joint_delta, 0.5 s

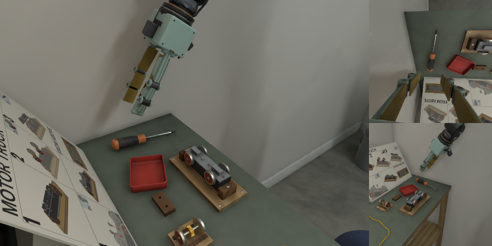R joints 51 48 96 64 24 -101, 727 -664 148, 53 -7 -84, 13 99 0, 71. Torso joints 217. Camera 976 -65 477, -48 -69 -54, -82 57 0

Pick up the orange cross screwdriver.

R495540489628488381500
